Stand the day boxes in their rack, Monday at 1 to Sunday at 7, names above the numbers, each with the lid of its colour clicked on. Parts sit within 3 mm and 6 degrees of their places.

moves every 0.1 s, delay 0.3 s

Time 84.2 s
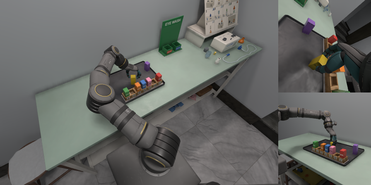C553 R488648400500600500600500504042t512512605i518566605m503566605e464591318

R500501501
Rt500506500i500495500m500495500
R501500500t500505500i500494500m500495500
Rt500504500m500495500
R501498500501499500500t500502499i500498499m500499499
R503490502501495500500t501508498i500496499m500499499
R505478505500489500500t501514497i500493498m500498499
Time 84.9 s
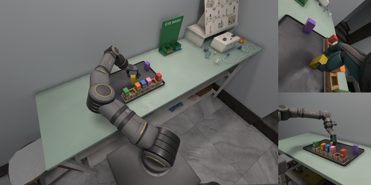C553 R488648400500600500600500504030t513518605i518560606m503560606e464591318

R511458510500478500500t501514497m500496499
R516444513500468500500i499491498m500495499
R521441514500459500500t501513497
R523449512500454499500
R526467509500452499500
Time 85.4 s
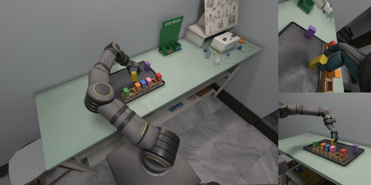C553 R490639402499600500598501520028t513520604i518560605m503560605e464587316

R526484506501451499500
R527495502500451500500
R527500498500450500500
R528501494500451500500
R528500490501451500500
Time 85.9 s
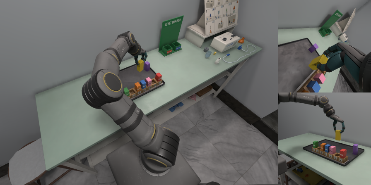C553 R500623406500600500563500577028t513519604i517559605m503560605e473566308

R529498486501451500500
R529497483501451500500
R527500481501454500500
R524507481501459501500
R518522485501469501500
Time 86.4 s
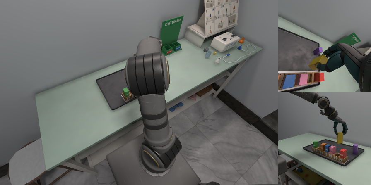C553 R511624402500600499496501600028t513519604i517559605m503560605e502549305

R512535490500480501500e503509521
R505537495500489500500
R502530499499496500500
R501518500
hold
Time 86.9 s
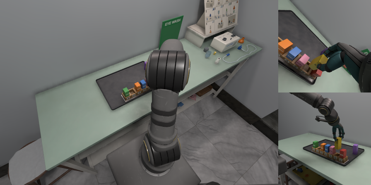C553 R520631396500600501450500586028t513519604i517559605m503560605e513548307

hold
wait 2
R499503500500499500500
R498507500500498501500
R498514500
R499519500
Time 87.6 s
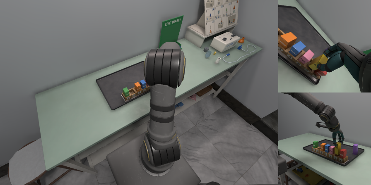C553 R520637395500600500448500585028t513519604i517559605m503560605e512550312

R500519500
R500516500
R500510500
hold
Rt500513497i500491498
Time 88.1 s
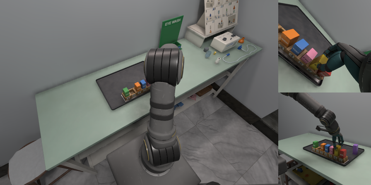C553 R520643395499600500446500584028t513519604i517559605m503560605e513552315

hold
hold
hold
R500501500t500507499i500496499m500497499
Rt501500500i499500500m500499500
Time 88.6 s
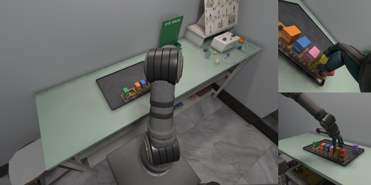C553 R520645395499600500446500584028t512519604i517559605m503560605e513553316

R500502501t500499500i500501500m500501500
Rt500499500i500502500m500502500
R500500501t500498500i500502500m500503500
R500496500t500498500i500503500m500503500
R500487500t500495500i500505500m500505500
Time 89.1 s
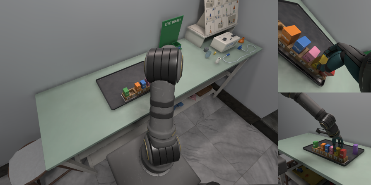C553 R520646395499600500446500584031t512518604i517561605m503561605e513553316

R499480502
R497480512500498500500
R494485525500497499500
R490492546500496499500t501499500
R486496564500494500500m501500500
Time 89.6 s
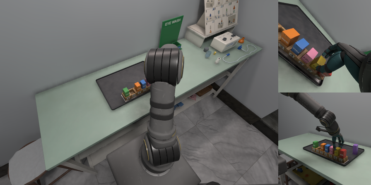C553 R519642396499600500446499584040t512513604i517566605m503566605e513552315

R484499575501493500500
R483501575501493500500
R485504560501495500500
R490506542501496500500
R494505523
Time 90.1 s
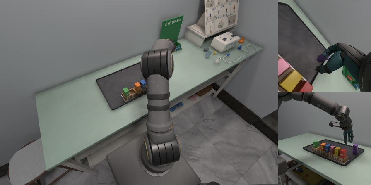C553 R515638418500600499440500580042t513512604i517566605m504567605e511561327

hold
hold
hold
hold
R501508500
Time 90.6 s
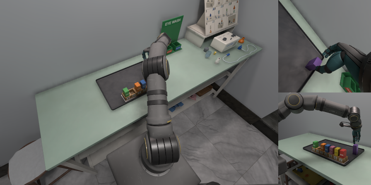C553 R511640432500600500436500577042t513512604i517566605m504567605e512577339

R501517499
R501522499
R500519500
R500512500
R500506500
hold
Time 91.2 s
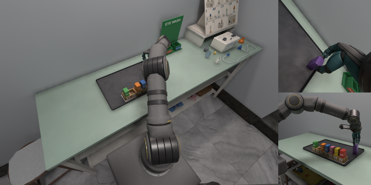C553 R511644432500600500436500577042t513512604i517566605m504567605e512578340

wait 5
R499499500
hold
hold
R500500500t500505500i500495500m500495500
R500501500
Rt500505500i500495500m500495500
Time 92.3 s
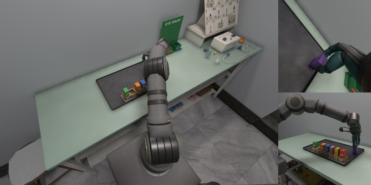C553 R511648432500600500436500577042t513512604i517566605m504567605e513579341

R500500500t500504500i500495500m500495500
Rt500504500i500495500m500495500
R500498499500501500500t500501500
R499491497500505500500t500505499i500498499m500499499e491491495
R497479493500510498500t500511498i500495499m500498499
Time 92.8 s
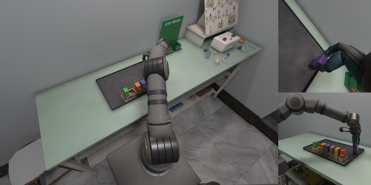C553 R511648432500600500436500577030t513517605i517560605m504560606e513579341

R494460487501520496500t501515496i500493498m500497498
R491445481502530494500
R488444476504539493500t501514497i500490498m500494499
R487453473505544493500m500494499
R486472471505546493500e440488453
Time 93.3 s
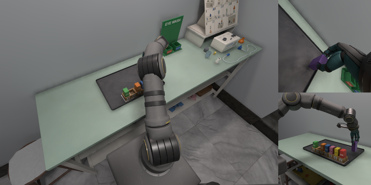C553 R510640429503600501448501586028t513519604i517559605m504560605e508573337

R487486471506547494500e432508460
R486494472507547495500e427527466
R486496472508547496500
R486496472509547496500
R486497472509547497500
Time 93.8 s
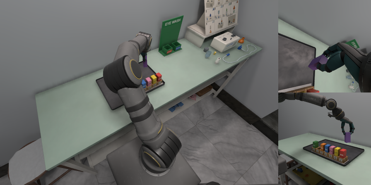C553 R505626418513599502510497599027t513519604i518558605m504559605e487561317

R487498472509547498500
R487499472509547499500
R487500472508547500500
R487500472508547501500
R488501472507547503500e497525512
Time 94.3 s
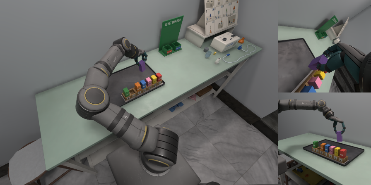C553 R500625406517598504570485569027t513519604i518558605m504559605e462580307

R489501472507548504500e502519516
R489501471505548505500e506512519
R489500471505548506500e509505521
R488500471504547507500
R489501472503547507500e513489517
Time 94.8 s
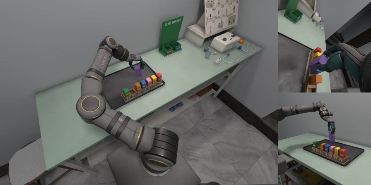C553 R494624394516599504598484506027t513519604i518558605m504559605e458593309

R489500472501547508500e516478514
R490501473500546509500e519467511
R491502476500540508500e520463507
R493507480499533507500e520466504
R495518487499522505500e514479503
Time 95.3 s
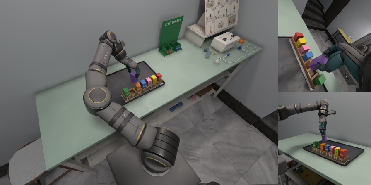C553 R489625381508600502581495441027t513519604i518558605m504559605e462591315

R497529493499512503500e505494502
R499532498
R500527499
R500517500
hold
